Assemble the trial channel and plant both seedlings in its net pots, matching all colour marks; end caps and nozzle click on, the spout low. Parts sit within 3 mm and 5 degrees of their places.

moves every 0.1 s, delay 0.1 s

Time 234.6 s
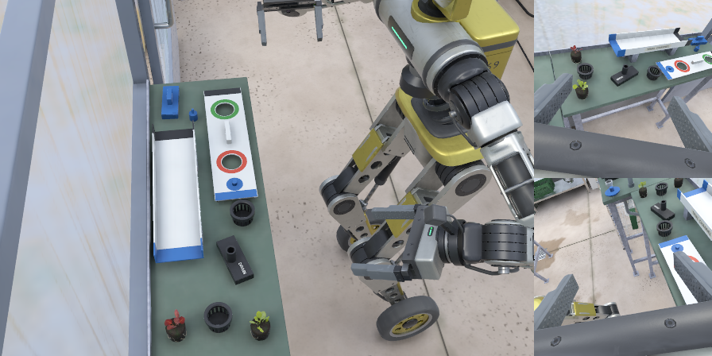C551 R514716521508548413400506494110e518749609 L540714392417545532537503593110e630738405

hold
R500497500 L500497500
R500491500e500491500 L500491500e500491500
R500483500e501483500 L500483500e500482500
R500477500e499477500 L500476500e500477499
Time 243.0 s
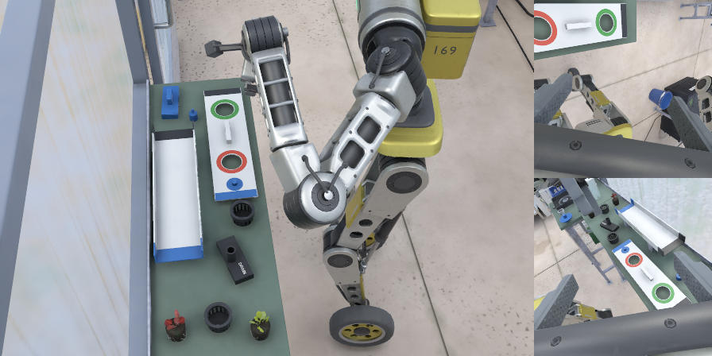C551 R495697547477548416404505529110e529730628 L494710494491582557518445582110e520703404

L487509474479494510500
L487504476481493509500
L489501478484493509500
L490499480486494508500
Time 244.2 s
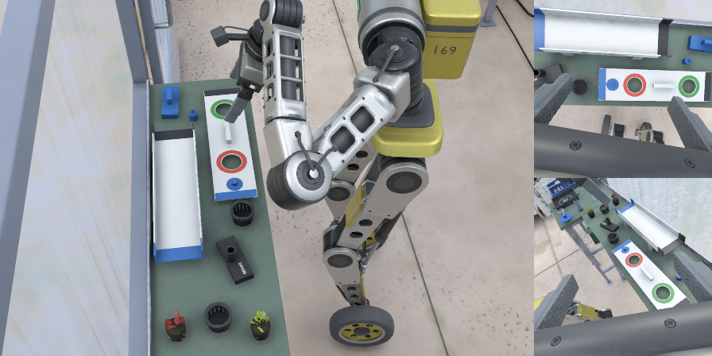C551 R495697547477548416404505529110e529730628 L483711472458591502505500600110e513694407

L497504504500499500474e498497501
L494509510500498500500e494493505
L489516519500498500500e487493511
L486524525500497500500e483490515
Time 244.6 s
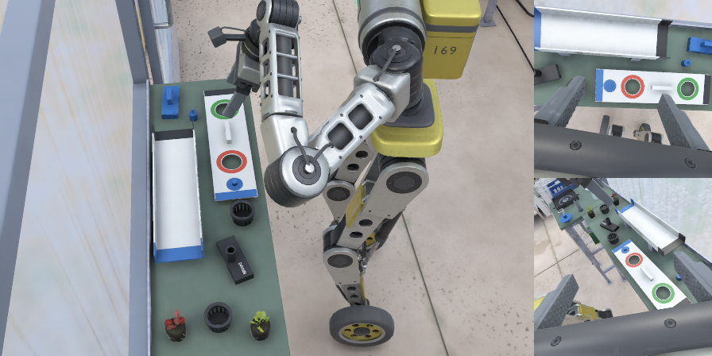C551 R495697547477548416404505529110e529730628 L481714475458591501503500600084e512693408

L486531529500496500500e480492518
L488534531500496500500e476503526
L493537531500496500500e476514529
L498539530500496500500e479519529
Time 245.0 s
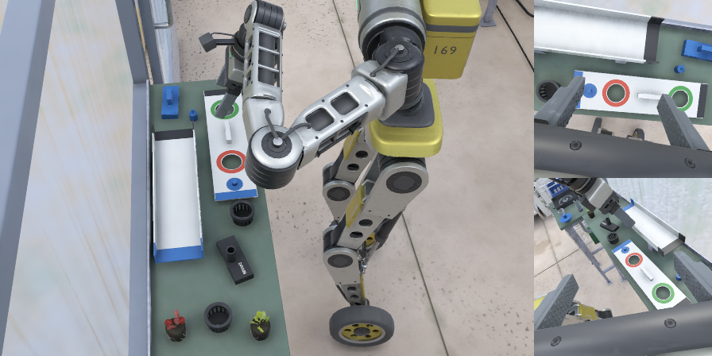C551 R495697547477548416404505529110e529730628 L475728488458591498497501600084e503691417

L504540528501496500500
L508540527501496500500
L510540525500497500500
L511539523500497500500
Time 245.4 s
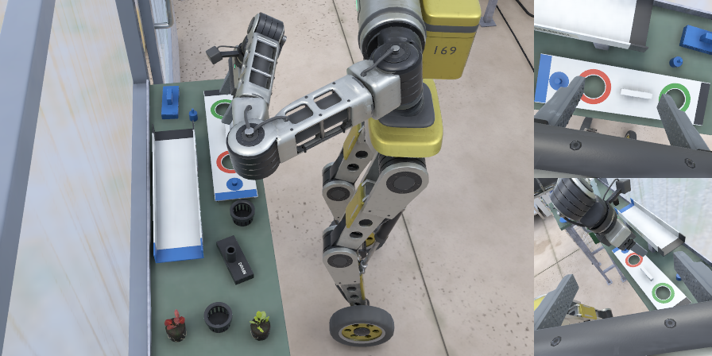C551 R495697547477548416404505529110e529730628 L477746501459591496490500600084e495701430

L510533520
L508526516500498500500
L505517510
L503510506
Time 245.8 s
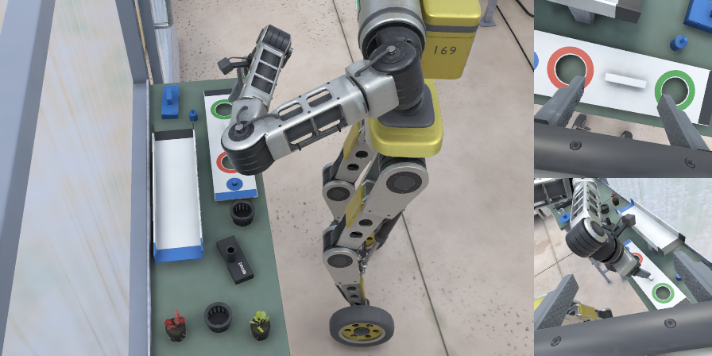C551 R495697547477548416404505529110e529730628 L481760509459591494487501599084e492711440

L502505503501500499500
hold
L500500499500500500500
hold
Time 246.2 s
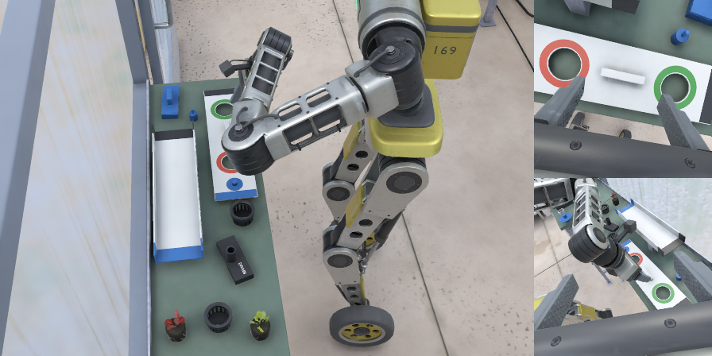C551 R495697547477548416404505529110e529730628 L482761510459591494486500599084e492713442

L499500500
L497504500
L495509500
L492516499
L490521498
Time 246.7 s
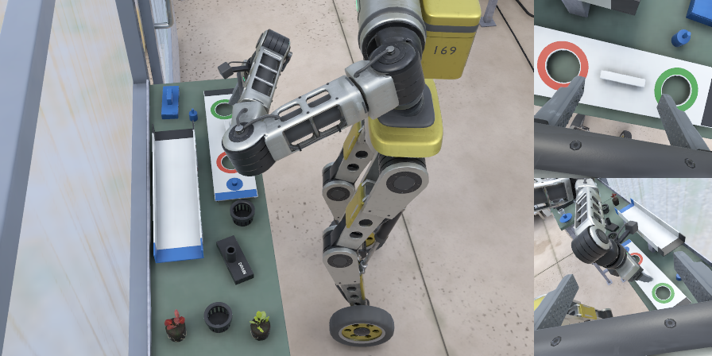C551 R495697547477548416404505529110e529730628 L481763510459591494487501599084e493713442

L490522498e503505497
L492520499e502504499
L494513499
L497507499
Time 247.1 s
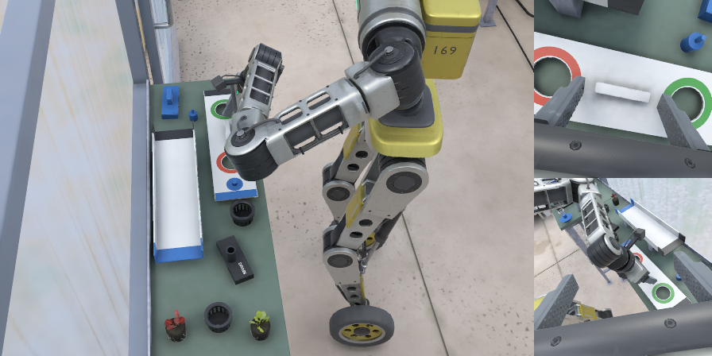C551 R495697547477548416404505529110e529730628 L477773509459591494486500599084e494716441

L498503500
hold
hold
L500500500500500500460
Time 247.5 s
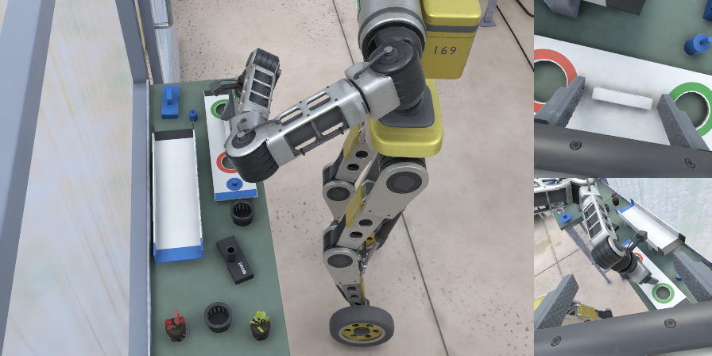C551 R495697547477548416404505529110e529730628 L476775509459591494486500599084e494716441

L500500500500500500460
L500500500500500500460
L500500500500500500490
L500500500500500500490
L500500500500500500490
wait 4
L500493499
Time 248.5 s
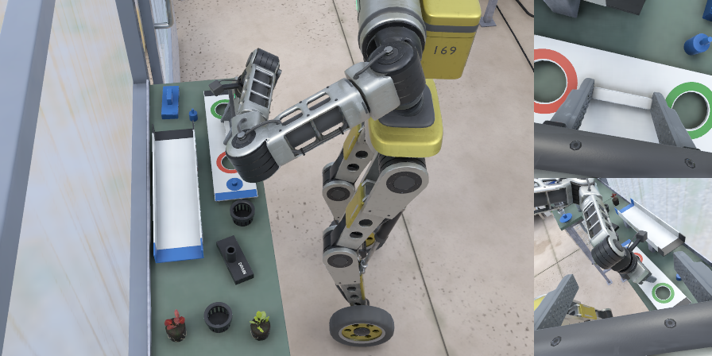C551 R495697547477548416404505529110e529730628 L476775509459591494486500599064e494716441

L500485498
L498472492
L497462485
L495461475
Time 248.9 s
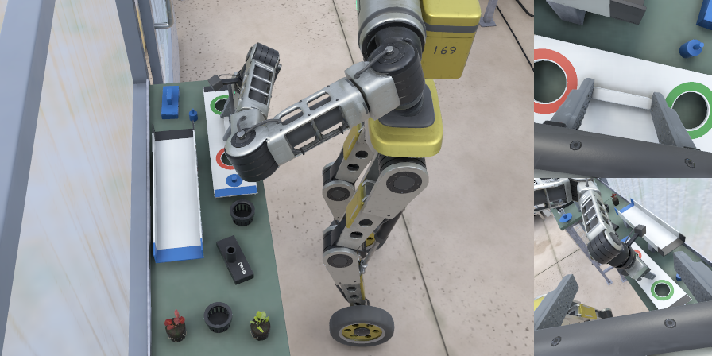C551 R495697547477548416404506529110e529730628 L475768507459591494487500599065e494713438

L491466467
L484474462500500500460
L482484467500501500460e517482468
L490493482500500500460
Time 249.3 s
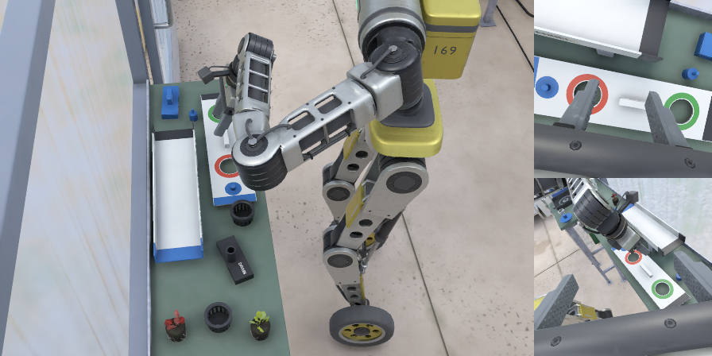C551 R495697547477548415404505529110e529730628 L471753494459591495487500599049e498704425

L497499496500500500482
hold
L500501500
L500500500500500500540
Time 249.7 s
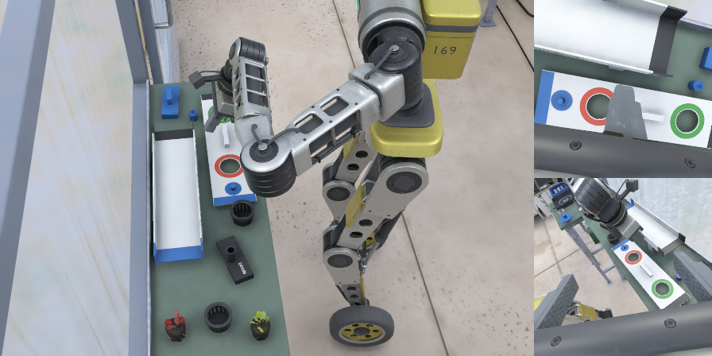C551 R495697547477548415404506529110e529730628 L468751489459591495487500599000e501701420

L502501503500500500540
L505504508500500500540
L512511517500499500540
L519516527500499500540
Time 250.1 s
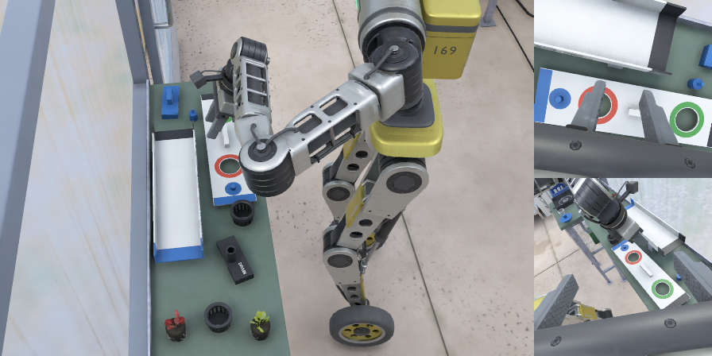C551 R495697547477548416404505529110e529730628 L469752491459591495487500599040e500702422

L521517531500499499514
L519516528
L515512521500499500500
L510508513
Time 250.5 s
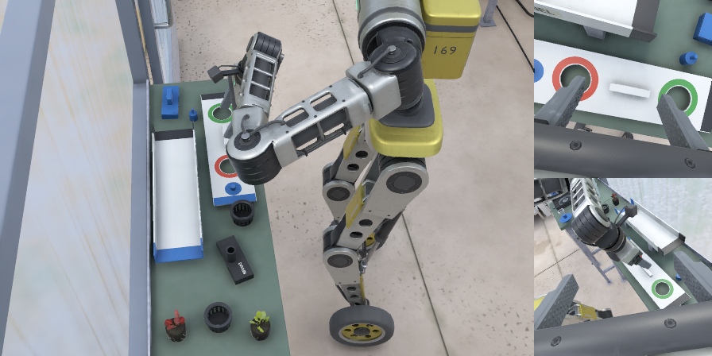C551 R495697547477548416404505529110e529730628 L478759503460591495486500599084e494709434

L505504507
hold
hold
L500501499
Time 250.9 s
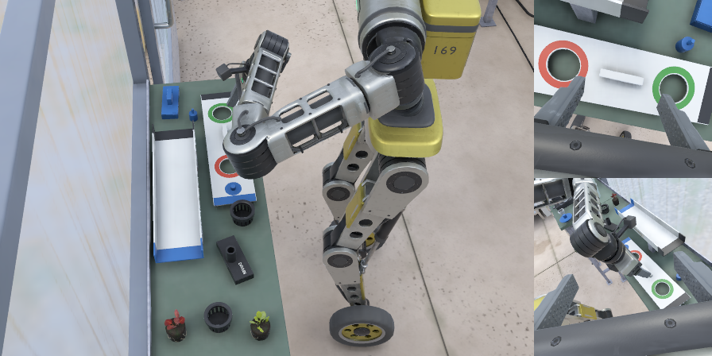C551 R495697547477548416404505529110e529730628 L480761507459591494485500599084e493711439

L498504499
L496510499
L493517499
L491522499
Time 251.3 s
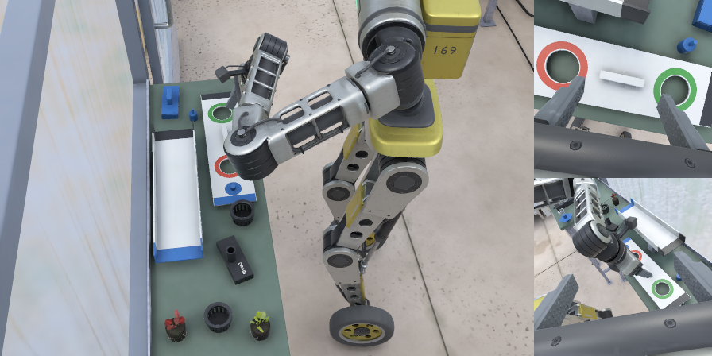C551 R495697547477548416404505529110e529730628 L480763506460591494485500599084e494712438

L491522498
L492520498e502504500
L494513499500500500500
L496507500
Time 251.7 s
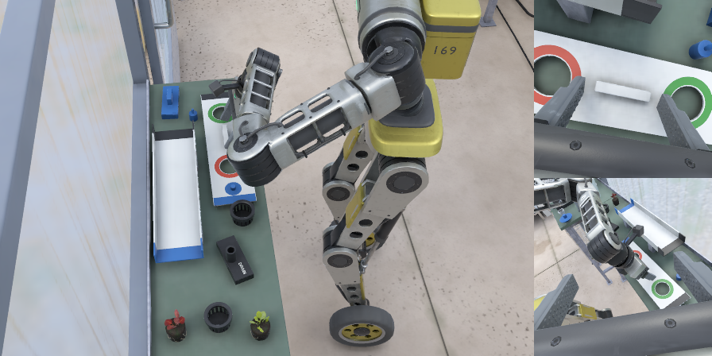C551 R495697547477548416404505529110e529730628 L476773506460591494485500599084e495715437

hold
L500501500
L500500500500500500460
L500500500500500500460
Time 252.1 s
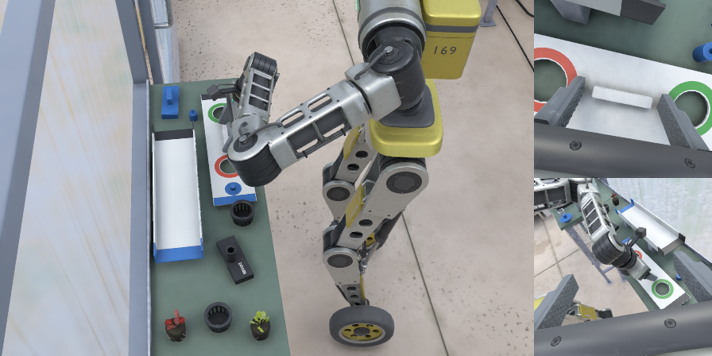C551 R495697547477548416404505529110e529730628 L475775506460591494485500599084e495715437

L499500500500500500460
L499500500500500500490
L500500500500500500490
L500500500500500500490
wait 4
L500493500
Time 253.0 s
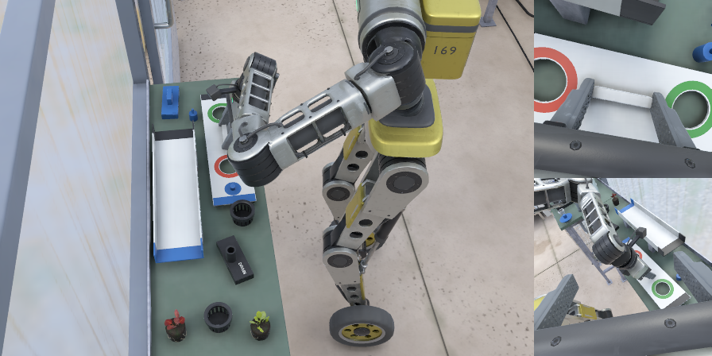C551 R495697547477548416404505529110e529730628 L475775506460591494485500599064e495715437

L500485499
L500474496
L500465491
L497462481500501500500
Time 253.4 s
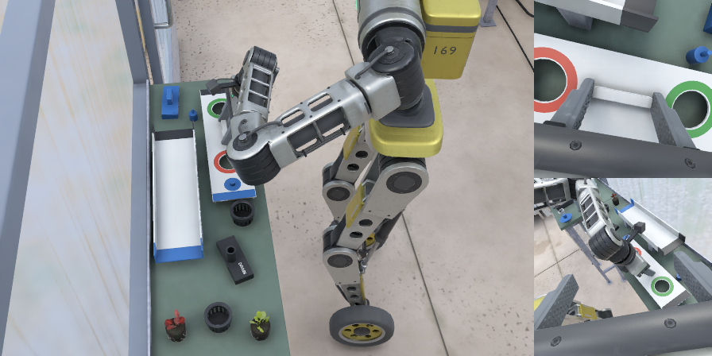C551 R495697547477548416404506529110e529730628 L475769505460591494485500599064e495713436

L494464471499502500500
L487471465
L479480462500501500500
L473487460e523482466
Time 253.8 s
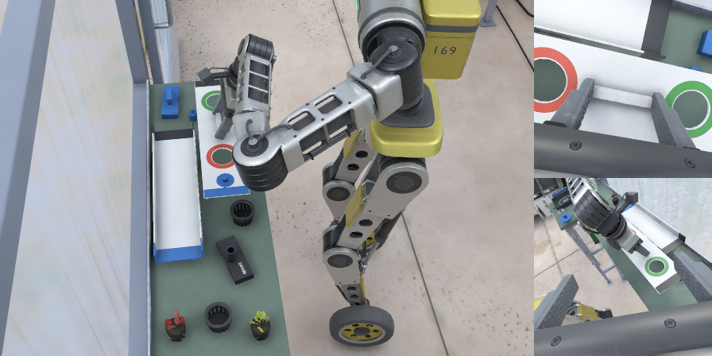C551 R495697547477548415404505529110e529730628 L471753493460591494487500599064e498704424

L471491459
L470494459
L470497461
L474501467
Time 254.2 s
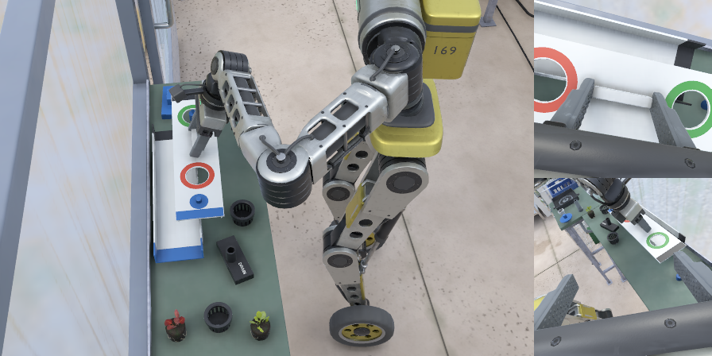C551 R495697547477548415404505529110e529730628 L459749475460592495488500599064e509698411

L480505474
L489508485
L496508494
L499505499
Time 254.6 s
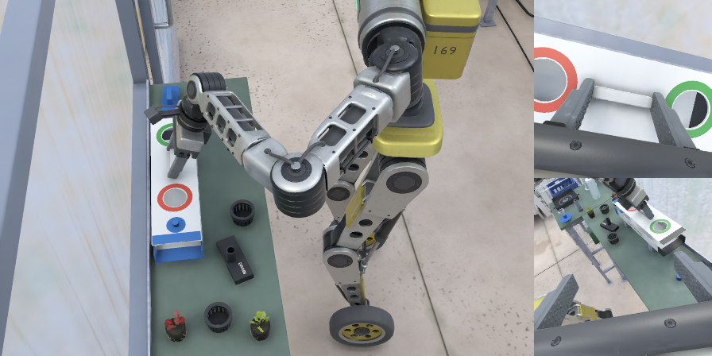C551 R495697547477548416404506529110e529730628 L450751464460591495488500599064e513698407

hold
hold
L501500500
hold
L501501500
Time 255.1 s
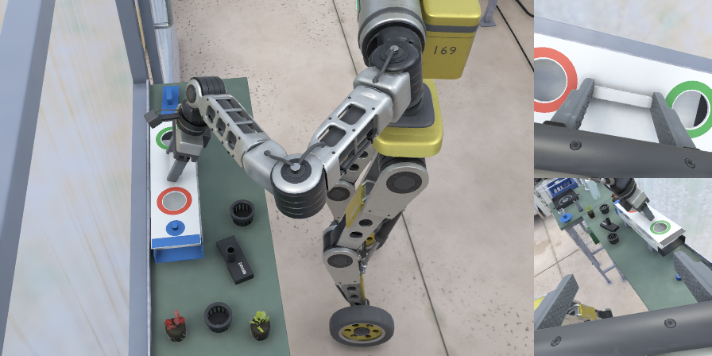C551 R495697547477548416404505529110e529730628 L450753464460591495488500599064e513698407

L501503501499500500500
L501508501
L501511500
L500511500
